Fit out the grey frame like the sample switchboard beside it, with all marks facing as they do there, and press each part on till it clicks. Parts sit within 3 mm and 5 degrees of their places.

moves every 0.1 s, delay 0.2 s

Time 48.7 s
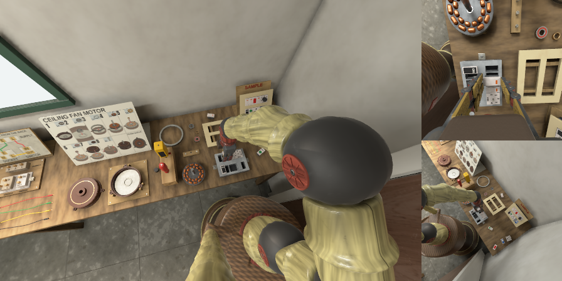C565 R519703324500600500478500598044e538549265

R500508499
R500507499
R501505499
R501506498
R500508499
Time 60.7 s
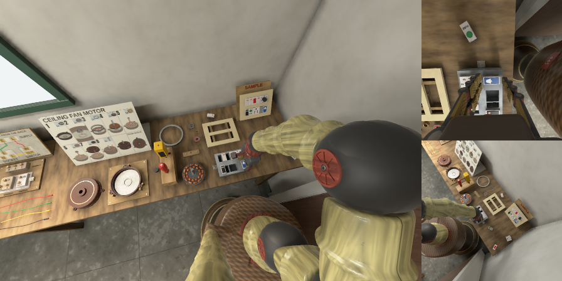C565 R544708313500600501522501403053e547548262

hold
R500499499500500500500
hold
R501498499500500500460
R501498499500500500460
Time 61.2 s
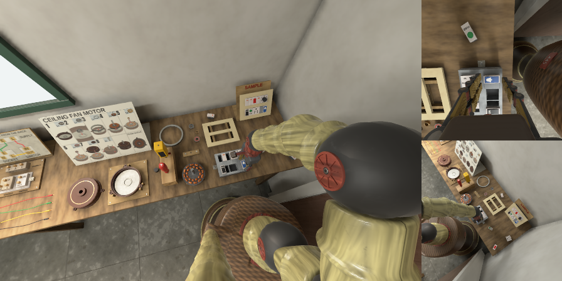C565 R544707313500600500522500402053e547547261

R501499499500500500460
hold
R500498499500500500460
R500498499501500500460
R500498499501500500464
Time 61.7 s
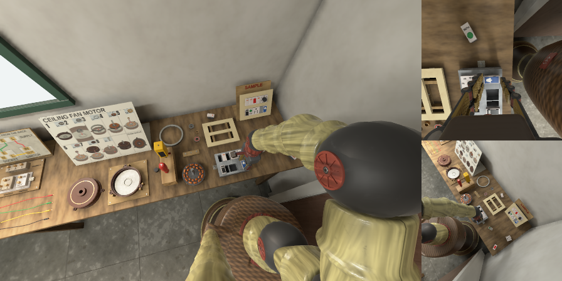C565 R544707313501600500522500402044e547547261

R501499498
hold
hold
hold
hold
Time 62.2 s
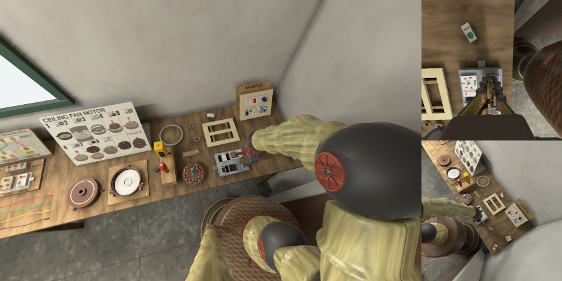C565 R544707313501600501522501402000e547547261

R500501499
R500507499
R501511499
R501511499
R501512499
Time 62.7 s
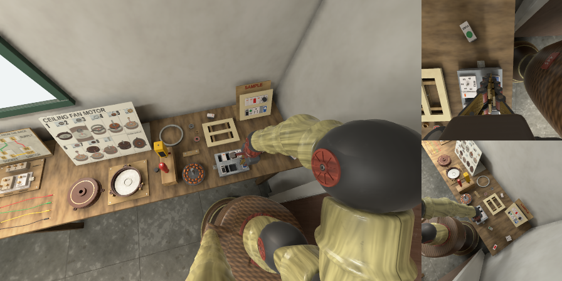C565 R544708313501600501522501402000e547548263

R501517499
R501516499
R501519499
R501520499
hold
